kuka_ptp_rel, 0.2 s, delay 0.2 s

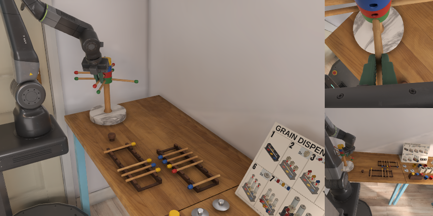R joints -3 5 115 25 47 -64, 381 25 248, 26 32 -91, 78 -62 1, 9. Torso joints 484. Camera -113 -1326 800, 48 76 -44, 85 -52 2

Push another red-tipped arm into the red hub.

PTP_REL {A1 -0.88, A2 0.37, A3 -0.24, A4 -0.18, A5 -0.43, A6 0.90}
GRIP(0.0)
